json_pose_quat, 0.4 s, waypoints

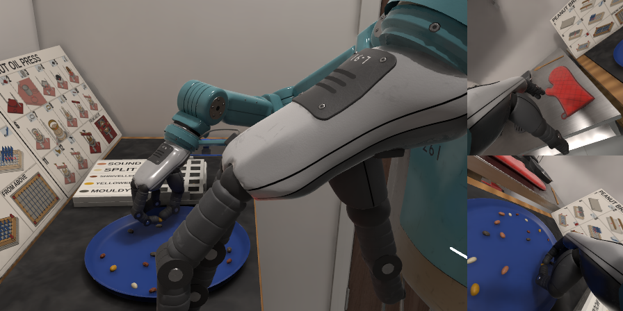R 511 -221 31, 5 2 -100, 87 49 5, 0, tips 18 36 106, 19 54 108, 7 45 65. L 446 244 237, 0 0 -100, -100 0 0, 96, tips 15 12 123, 21 -106 124, 4 -106 125. Base. Camera 517 422 391, -20 -92 -35, -98 21 0
{"right": {"position": [0.511, -0.221, 0.031], "rotation": [0.014, 0.503, 0.864, 0.022], "gripper": 0.000, "thumb": [0.018, 0.036, 0.106], "index": [0.019, 0.054, 0.108], "middle": [0.007, 0.045, 0.065]}, "left": {"position": [0.446, 0.244, 0.237], "rotation": [0.000, 0.707, -0.707, 0.001], "gripper": 0.096, "thumb": [0.015, 0.012, 0.123], "index": [0.021, -0.106, 0.124], "middle": [0.004, -0.106, 0.125]}, "base": [0.000, 0.000, 0.000]}

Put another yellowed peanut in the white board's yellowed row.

{"right": {"position": [0.503, -0.247, 0.054], "thumb": [0.018, 0.039, 0.104], "index": [0.020, 0.052, 0.106]}}
